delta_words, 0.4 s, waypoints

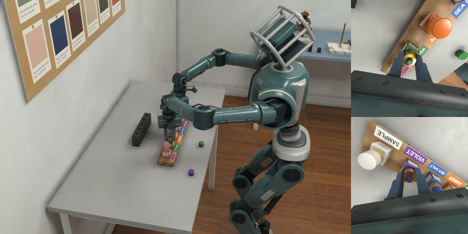R 18 1124 1794, 0 100 0, 53 0 -85, 26. L -32 1123 1575, 0 100 0, 98 0 18, 26. Base. Camera 1208, 0 54 84, 100 0 0

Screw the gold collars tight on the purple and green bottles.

R right 0 cw 37 close 26 L right 0 cw 37 close 26
